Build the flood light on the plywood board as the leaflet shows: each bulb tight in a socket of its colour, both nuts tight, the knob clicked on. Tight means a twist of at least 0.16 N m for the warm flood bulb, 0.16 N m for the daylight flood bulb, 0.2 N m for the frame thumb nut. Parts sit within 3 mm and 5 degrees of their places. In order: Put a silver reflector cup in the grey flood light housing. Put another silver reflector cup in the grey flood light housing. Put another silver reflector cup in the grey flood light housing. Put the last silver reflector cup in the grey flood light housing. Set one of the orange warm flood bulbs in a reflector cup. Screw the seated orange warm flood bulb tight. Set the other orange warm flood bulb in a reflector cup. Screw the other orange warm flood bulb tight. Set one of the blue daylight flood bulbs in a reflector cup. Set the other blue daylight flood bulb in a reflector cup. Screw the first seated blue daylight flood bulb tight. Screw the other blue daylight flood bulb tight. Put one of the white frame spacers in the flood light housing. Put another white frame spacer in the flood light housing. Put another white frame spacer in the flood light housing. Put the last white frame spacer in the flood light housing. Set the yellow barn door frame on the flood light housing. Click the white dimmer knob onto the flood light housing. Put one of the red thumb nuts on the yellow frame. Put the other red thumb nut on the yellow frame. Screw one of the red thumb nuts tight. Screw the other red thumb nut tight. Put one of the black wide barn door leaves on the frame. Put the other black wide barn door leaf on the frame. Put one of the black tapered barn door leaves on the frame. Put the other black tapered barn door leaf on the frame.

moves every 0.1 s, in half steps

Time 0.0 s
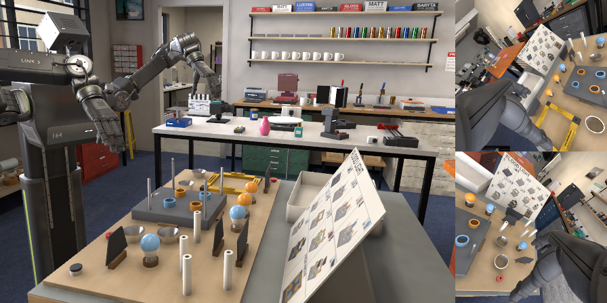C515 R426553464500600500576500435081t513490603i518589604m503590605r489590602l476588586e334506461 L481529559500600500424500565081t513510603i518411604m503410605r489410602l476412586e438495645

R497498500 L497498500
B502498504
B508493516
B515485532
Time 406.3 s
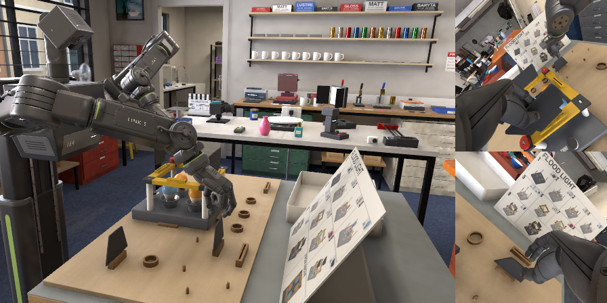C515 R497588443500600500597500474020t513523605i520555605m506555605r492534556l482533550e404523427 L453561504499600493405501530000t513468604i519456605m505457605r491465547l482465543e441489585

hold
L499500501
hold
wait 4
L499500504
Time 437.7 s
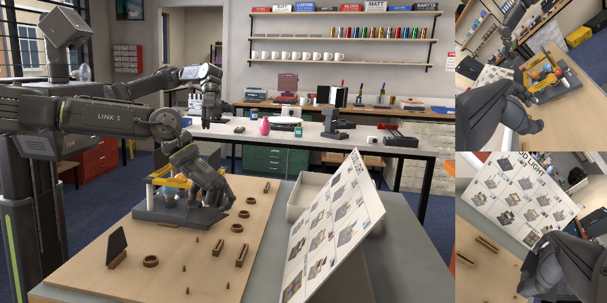C515 R493575418500600500595500468026t514513591i514565591m505538553r491536547l482535543e395525419 L484556554500600500499500600029t513482604i520441605m505440605r492466556l482467550e439520634

R492412514483456498500e486472500 Lt500497500i500504500m500505500
R489428520477458495500e486476498 Lt500497500
R487444526472462495500 Lt500498499i500503499m500503499
R485454527467466494500 Lt500499500i500501500m500501500
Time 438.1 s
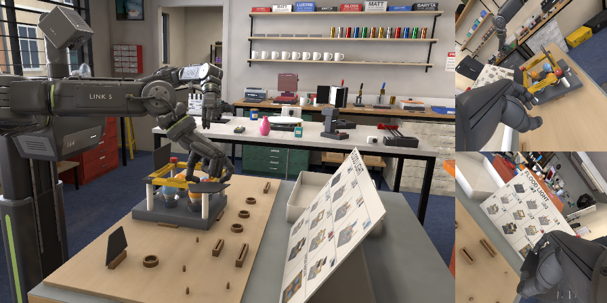C515 R492561420504599488600495493026t514513591i514565591m505538553r491536547l482535543e392520419 L484556554500600500499500600020t513477604i520445605m505445605r492466556l482467550e439520634

R484464529466468493500 Lt500497500i500502500m500502500
R484470529464468491500 Lt500493498i500504499m500503499r500500498l500500499
R484474532463470493500 Lt499500500i500499500m500499500r500501500l500500501
R486478533463470493500 Lt500502500i500498500r500500501
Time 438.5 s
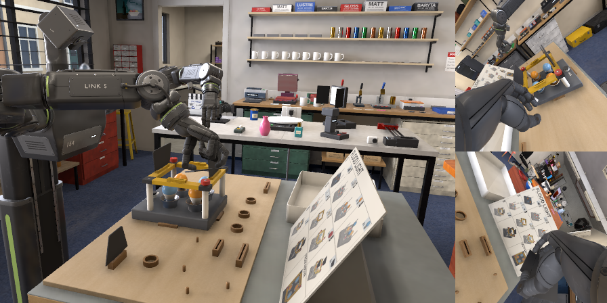C515 R490556425512594469599491513026t514513591i514565591m505538553r491536547l482535543e388518418 L484556554500600500499500600012t513472603i520448604m505447604r492466555l482467549e439520634

R484482532461472491500 Lm500498501r500500501l500500501
R484484532461472491500
R483486533461474491500
R483488533461474491500 L497494500500498500500
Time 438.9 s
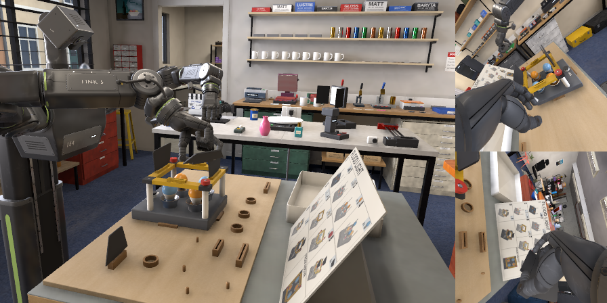C515 R488553429523585452595491530026t514513591i514565591m505538553r491536547l482535543e385517417 L484556554500600500499500600019t513476604i520445605m505445605r492466556l482467550e439520634

R481490532460474490500 L497474500500492500500
R483490530460474490500e486492498 L496448499500484500500
R481490532460474490500 L495420490499472501500
R481490532461474489500 L495400476497462503500
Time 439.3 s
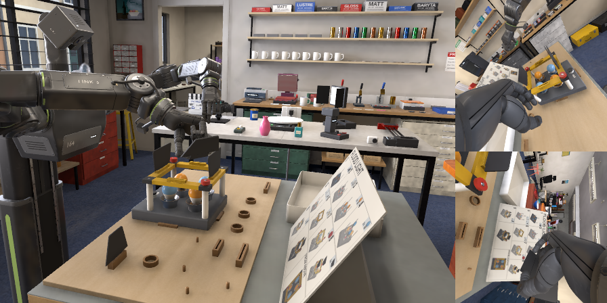C515 R485551434536570438589494546026t514513591i514565591m505538553r491536547l482535543e382516416 L484549554500600500491500600019t513476604i520445605m505445605r492466556l482467550e438517634

R483490530463474490500 L494398451494454503500e499442469
R484492529461474491500 L493408422492454506500e505436453
R484492529460474490500 L491430396489456509500e513436436
R483492530460474490500 L490448376485460510500e519442424
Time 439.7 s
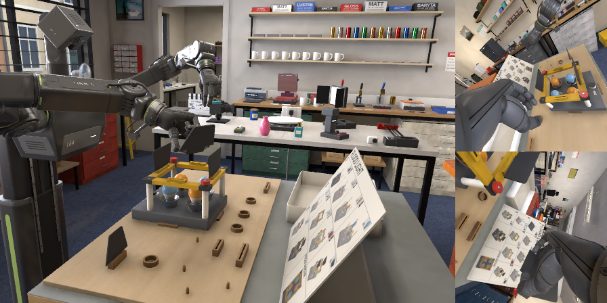C515 R483549439550553431581501559026t514513591i514565591m505538553r491536547l482535543e380516415 L483534543497600496466503594019t513476604i520445605m505445605r492466556l482467550e438507628

R481492529460474490500 L488460366483462512500e520446414
R483492528460474490500 L487466362483464512500e518450407
R483492528461474489500 L487468362482464511500e512450402
R484492529461472489500t499513496r500500499 L487468362482464511500e506452396
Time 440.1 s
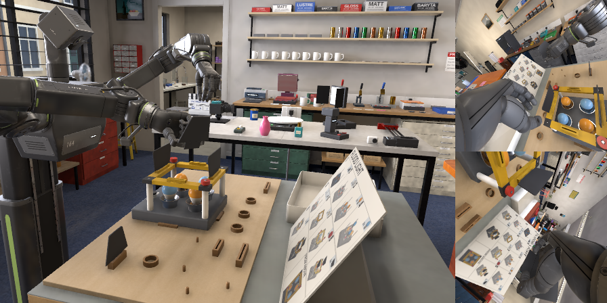C515 R481547443563533430571511569026t514513591i514565591m505538553r491536547l482535543e378517414 L482528520492599486446507584019t513476604i520445605m505445605r492466556l482467550e441498613

R481492529460474490500 L487468362481464512500e500454391
R483492528460474490500 L487468362481464512500e495458386
R483492528460474490500 L487470362481464512500e490462381
R485492527460474490500 L487470362482464511500e484468376
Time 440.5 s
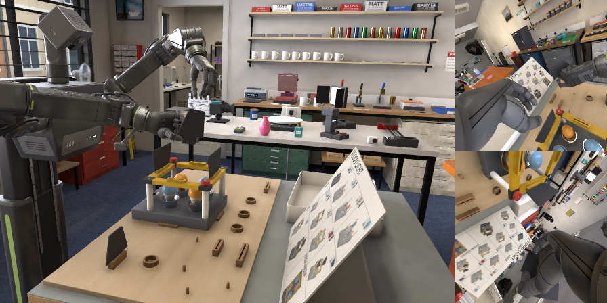C515 R479545448575513435561524576025t513514591i514565592m505538553r491536547l482535543e375519413 L481522497488596474429510570019t513476604i520445605m505445605r492466556l482467550e441491594

R483492528460474490500 L488470363482464511500e478476371
R485490527463474490500 L487470367482466511500e473484371
R487492523467478491500 L489474386483470509500
R489492520474482492500 L488480410488476508500
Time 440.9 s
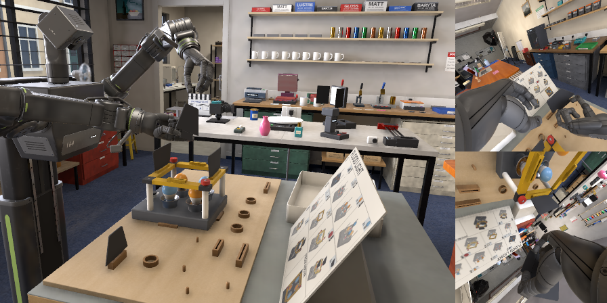C515 R477544452584495446552537577025t513514591i514565592m505538553r491536547l482535543e373520412 L479517474488592464416511554019t513476604i520445605m505445605r492466556l482467550e437487574

R492496514483488495500e494516495 L492486444492484503500
R496496510e497518494 L496492472
R497498506496496499500 L498496490
hold
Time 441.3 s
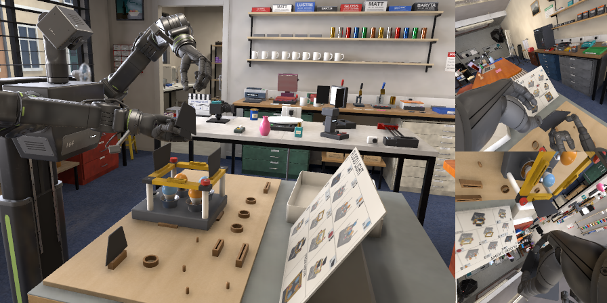C515 R476543454587489451548542577025t513514591i514565592m505538553r491536547l482535543e372522411 L479516466489591460413511548019t513476604i520445605m505445605r492466556l482467550e435487566

hold
hold
hold
hold
R499498504 L500498506
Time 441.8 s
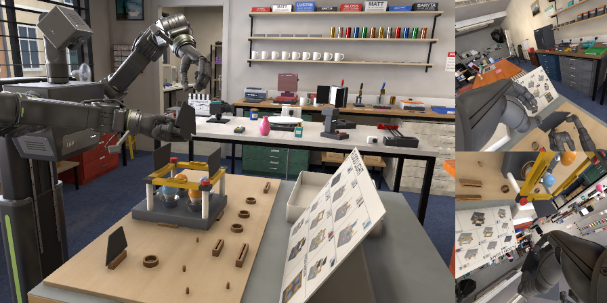C515 R476543453587489452548542577025t513514591i514565592m505538553r491536547l482535543e371522411 L479516466490591460413511548019t513476604i520445605m505445605r492466556l482467550e435487565

R500498506 L500498508
hold
hold
hold
hold
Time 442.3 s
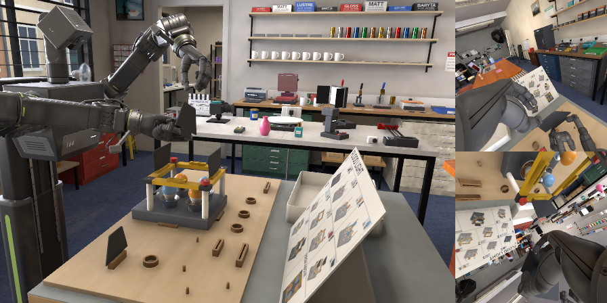C515 R476543454587489452548542577025t513514591i514565592m505538553r491536547l482535543e372522411 L479516466490591460413511548019t513476604i520445605m505445605r492466556l482467550e435487566

L496508502497500500500
L493518499496498499500
L491532497493498496500
L488540495493500496500
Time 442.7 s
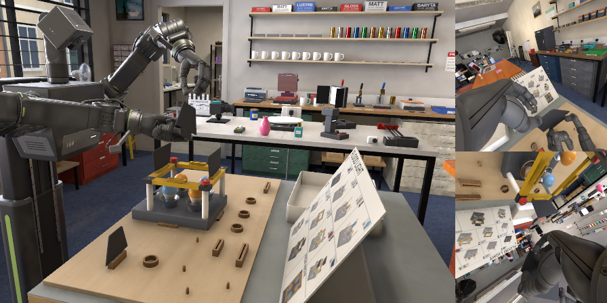C515 R476543454587489452548542577025t513514591i514565592m505538553r491536547l482535543e372522411 L478519466491590457413513547019t513476604i520445605m505445605r492466556l482467550e435487567

L490544490494500497500
L490540488496500499500e497502486
L494538486
L494536486
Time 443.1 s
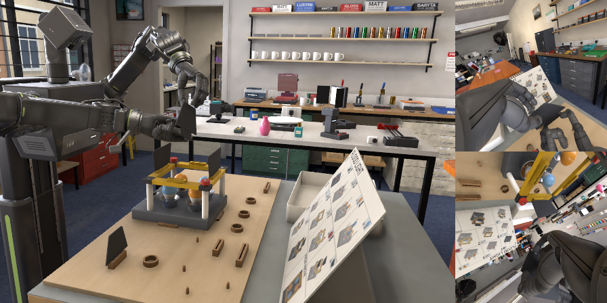C515 R476543454587489452548542577025t513514591i514565592m505538553r491536547l482535543e372522411 L477526463492589455413515546019t513476604i520445605m505445605r492466556l482467550e435487566

L495530487e511516485
L495524490e514518488
L496516496e512516492
hold
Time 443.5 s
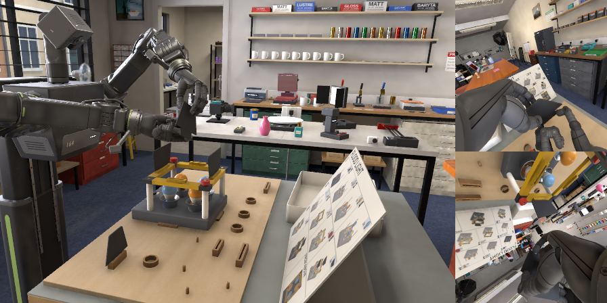C515 R476543454587489452548542577025t513514591i514565592m505538553r491536547l482535543e372522411 L477530461492589455413515546019t513476604i520445605m505445605r492466556l482467550e436489564

L497502500
L497500503
hold
hold
Rt501512496
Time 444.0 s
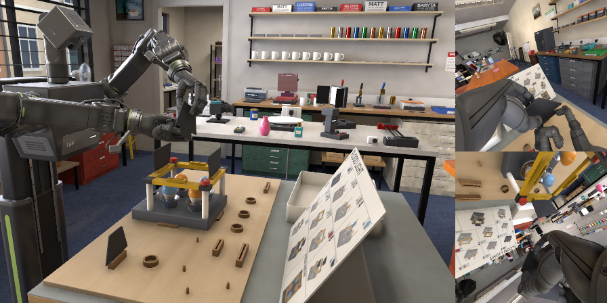C515 R476543454587489452548542577025t513514591i514565592m505538553r491536547l482535543e372522411 L477531461492589455413515546019t513476604i520445605m505445605r492466556l482467550e436489564

hold
Lt500496500i500504500m500505500
hold
Li500504500m500505500
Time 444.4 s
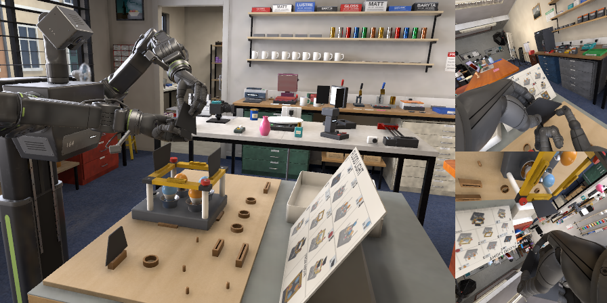C515 R476543454587489452548542577025t514514591i514565592m505538553r491536547l482535543e372522411 L477531461492589455413515546012t513473604i520448605m505449605r492466556l482467550e436489564

Lt500497500i500504500m500505500
Lt500497500i500504500m500505500
Lt500497500i500504500m500505500
Lt500497500i500505500m500505500
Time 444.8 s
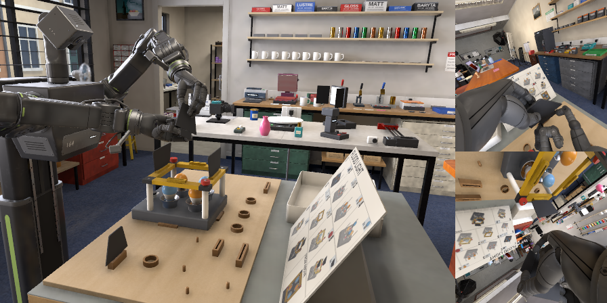C515 R476543454587489452548542577025t514514591i514565592m505538553r491536547l482535543e372522411 L477531461492589455413515546004t513470604i520452605m505454606r492466556l482467550e436489564

Lt499497500i500505500m500505499
Lt499496500i500505500
Lt500498500i500501500m500502499
Lt501493498i499502499m500503498r500500499l500500499
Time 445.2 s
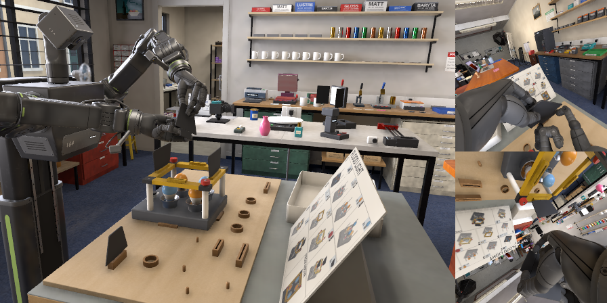C515 R476543454587489452548542577025t514514591i514565592m505538553r491536547l482535543e372522411 L477531461492589455413515546001t513470605i520456606m505456606r492466556l482467550e436489564

Lt502488496i499504498m499506497r500500497l500500498
Lt501487495i499504498l501500498
Lt501487495i499506497m499508496l501500498
Li499506498r500500498l501500498
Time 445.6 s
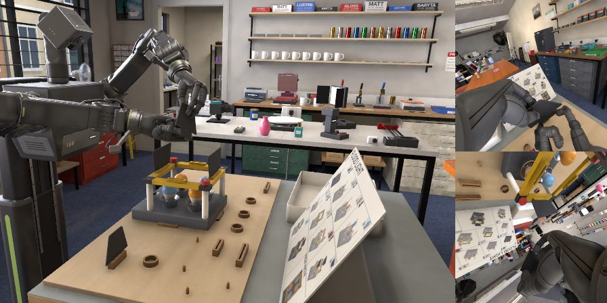C515 R476543454587489452548542577025t514514591i514565592m505538553r491536547l482535543e372522411 L477531461492589455413515546000t513468604i520457605m505457605r492466553l483467548e436489564

Lm500509496r500500498
Lm500508496r500500498l500500498
hold
Li498505498r500500498l500500498
hold
Rt500509498i501489497
Rt500503499i500496499 Lt502487495r500499498l500499498
R497498503501500499500t500499500i500501500
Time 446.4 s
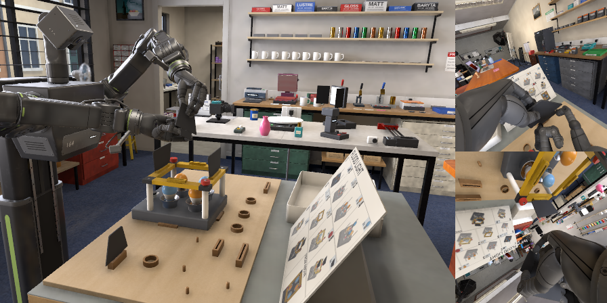C515 R476543454587489452548542577025t514514591i513565592m505538553r491536547l482535543e372522411 L477531461492589455413515546000t513468604i519457605m506457605r492466549l482467545e436489564

R497498503500500500500t499499500i500502500
Rt499498500i500503500
Rt500497500i500503500 Li499505498r500499499l500499499
Rt500495502i499506503m500500501r500499501l500500501
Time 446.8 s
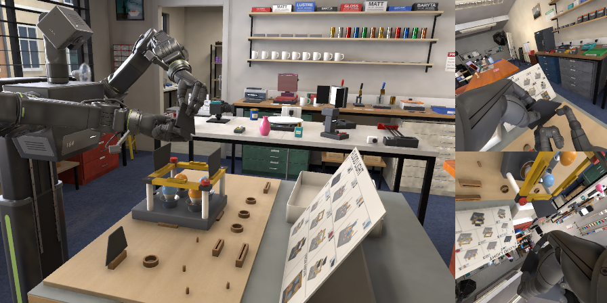C515 R476543454587489452548542577028t513512591i513568592m505538553r491536547l482535543e372522411 L477531461492589455413515546000t513468604i519457605m506457605r492465548l482466543e436489564

R490502505t500492506i499508507m500499505
R479504508m500498506r500499505l500499503
R464508513m500499506r500499504l501497504
R454510514500502500500t499497502m500500505l501498505
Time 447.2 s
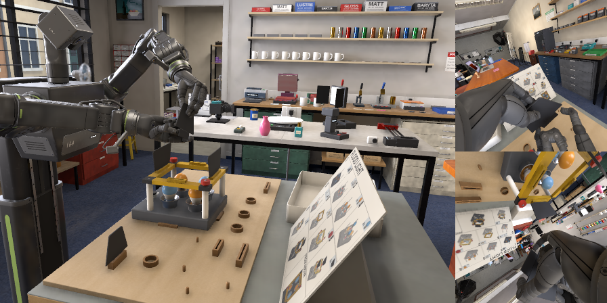C515 R474544454587489452548542577039t513505596i512576598m505536558r492535550l481534544e370523410 L477531461492589455413515546000t514468604i519456605m506458605r492465547l482465542e436489564

R451514506509508503500r500498503
R453518497519514504500r500499503
R464518483528522505500m500500501l500500501
R476516475536526506500l500500501
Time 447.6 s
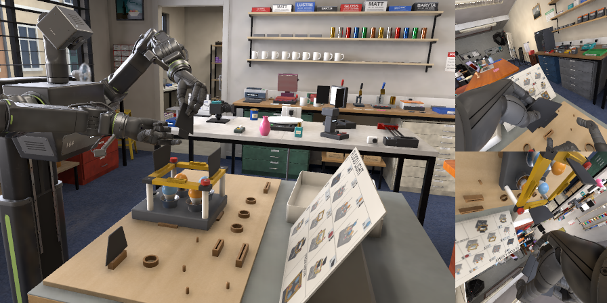C515 R466547454584495445552536577041t512503598i512576599m505537562r492533554l482532549e366526409 L477531461492589455413515546000t514468604i519456605m506458605r492465547l482465542e436489564

R485514469538528506500r500501501l500500501
R488512469538528506500
R489512468538528506500r500501501
R489512468538528506500r500500501
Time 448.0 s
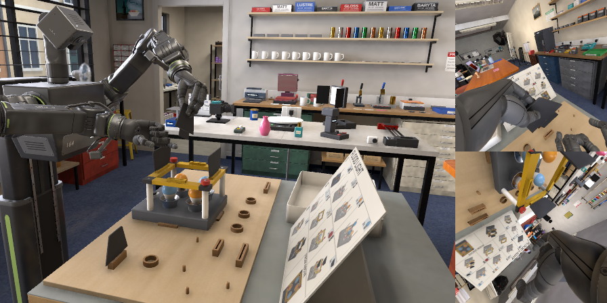C515 R464550448574512434563521574041t512503598i512576599m505536562r492534555l482533550e364528408 L477531461492589455413515546000t514468604i519456605m506458605r492465547l482465542e436489564

R488514469538528506500
R486516471538526506500 L499500504501502499500
R485518475538526506500e496500502 L499506521504512496500
R484520479538526506500e494498500 L501516540508524491500
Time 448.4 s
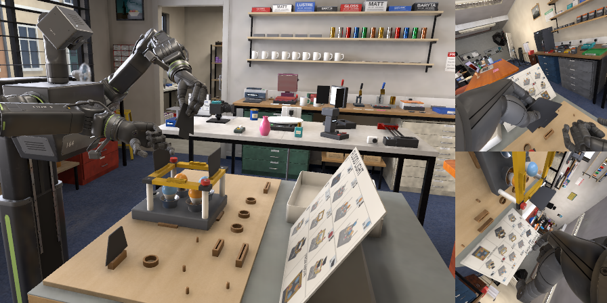C515 R462553443564528428573510568041t512503598i512576599m505536562r492534556l482532550e363529408 L477531461492589456413515547000t514468604i519456605m506458605r492465547l482465542e437490564

R480520484538528506500 L501528566512542487500
R478522488537528507500 L503536585516554482500t500487496r499499500
R477524489539528509500 L502542598521564481500
R477526489539528509500 L502544600522568479500e558568590
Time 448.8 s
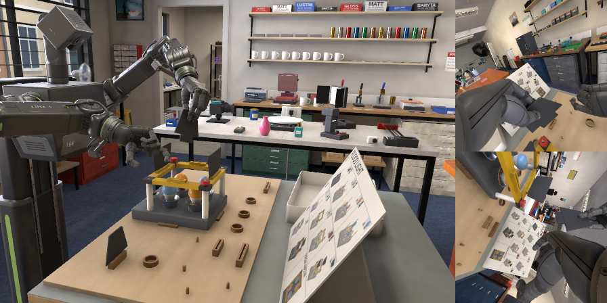C515 R458558439549548428583498555041t512503598i512576599m505536562r492534556l482532550e362529408 L477537473489594467431517570000t514468604i519456605m506458605r491464547l482465542e445496577

R477526489540528507500 L502546600523568478500
R476526488538528506500 L499546600523568478500
R476526488538528506500 L501546602522568479500
R476526488538528506500 L499546603522570479500
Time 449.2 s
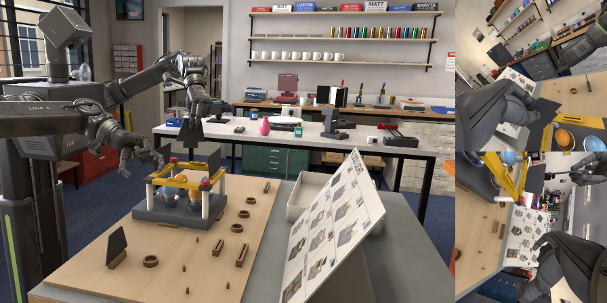C515 R454563437537564433590491542041t512503598i512576599m505536562r492534556l482532550e360530408 L477544488492598481460514591000t514468605i520456605m506457605r491464547l482465542e452507591

R477526487538528506500 L499546603522570479500e517558555
R477526487538528506500 L499546603523570478500e510546548
R477526487538528506500 L498546602525568479500e506538544
R474526487538526506500 L499546598523566481500e504534539
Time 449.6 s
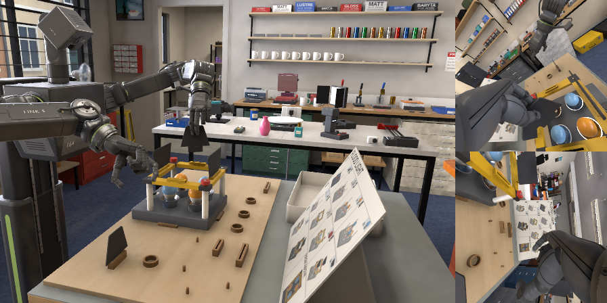C515 R450569435523581446597487522041t512503598i512576599m505536562r492534556l482532550e357532407 L478553507501600497504503600000t514468605i520456605m506458605r491464547l482465542e454515601

R475526485538526506500 L499544578519552485500
R475528485540526507500 L499538554512536490500
R475528485539528509500 L498528528
R475528485539528509500 L498518511
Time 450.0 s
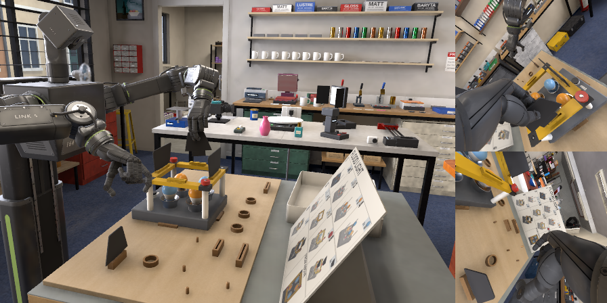C515 R446573433514591461599487506041t512503598i512576599m505536562r492534556l482532550e353534407 L478559518508600504527494596000t514468605i520456605m506458605r491464547l482465542e454519606

R475528485537528507500
R475528485538528506500 L497504503
R475528485538528506500
R475528485538526506500
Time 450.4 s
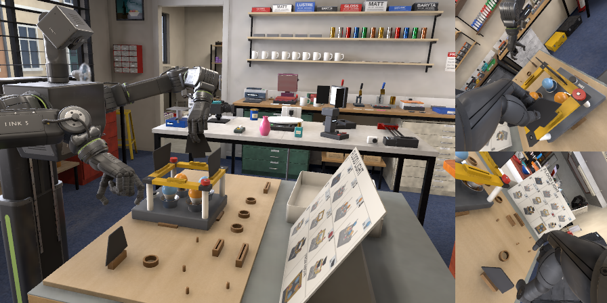C515 R442579430504598483599493486041t512503598i512576599m505536562r492534556l482532550e349537407 L478561518509599505529493596000t514468605i520456605m506458605r491464547l482465542e454520606

R478524488533522506500
R483518489526518505500
R488510495
R493504499507506501500
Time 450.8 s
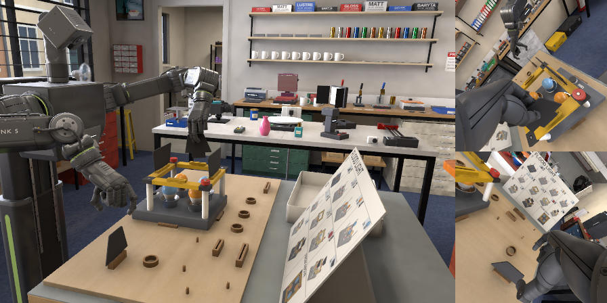C515 R439583428500600499597500474041t512503598i512576599m505536562r492534556l482532550e345539408 L478561518509599505529493596000t514468605i520456605m506458605r491464547l482465542e454520606

hold
hold
hold
Rm500500501 Lt500487494i499505498m499506497
Rt501497503i502504504m500501510
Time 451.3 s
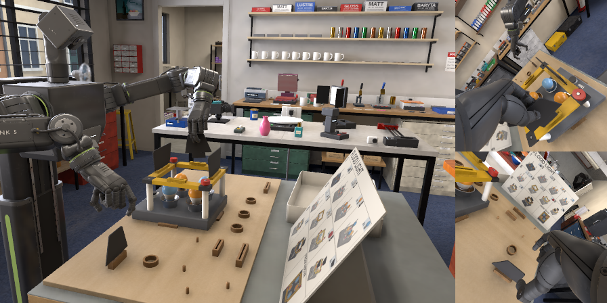C515 R438583428500600500596500473041t512503598i512576599m505536562r492534556l482532550e345539408 L478561518509599505529493596000t514468604i520456605m506457605r491464547l482465542e454520606

Rt502492506i504509506m499512530
Rt501489506i505511505m499531540
Rt502490503i505508502m500549532
Rt499496500i504504500m501539515
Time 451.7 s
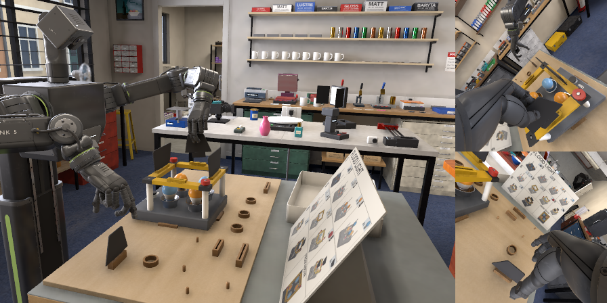C515 R438583428500600500596500473072t514492604i517588604m504563603r492534556l482532550e345539408 L478561518509599505529493596000t514467604i520456605m506457605r491464547l482465542e454520606

Rt499498499m501525502
Rm501511499
hold
hold
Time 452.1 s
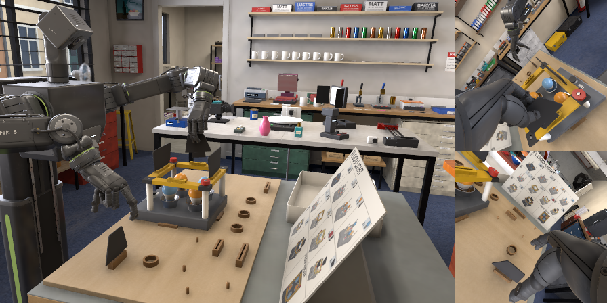C515 R438583428500600500596500473081t513490603i520589604m505589605r492534556l482532550e345539408 L478561518509599505529493596000t514467604i520456605m506457605r491464547l482465542e454520606

hold
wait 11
Lt499488496m499507497
hold
hold
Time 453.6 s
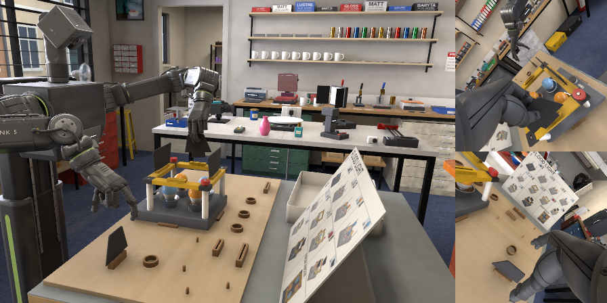C515 R438583428500600500596500473081t513490603i520589604m505589605r492534556l482532550e345539408 L478561518509599505529493596000t513468604i520456605m506457606r491464547l482465542e454520606

hold
Lm498508496
hold
hold
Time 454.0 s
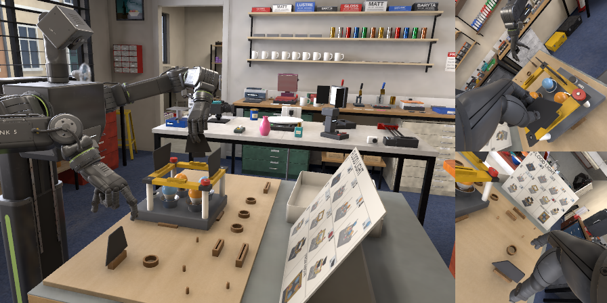C515 R438583428500600500596500473081t513490603i520589604m505589605r492534556l482532550e345539408 L478561518509599505528493596000t513468604i520456605m505458606r491464547l482465542e454520606

hold
Lm500506497
hold
hold
Lm499507496
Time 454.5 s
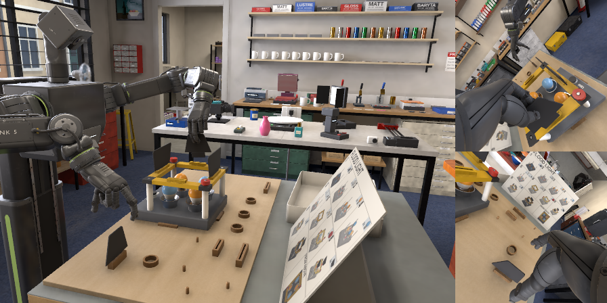C515 R438583428500600500596500473081t513490603i520589604m505589605r492534556l482532550e345539408 L478561518509599505529493596000t513468604i520456605m506457606r491464547l482465542e454520606

hold
hold
hold
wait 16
R499510501t500509501i500497501m500496500 L500500503497502500500
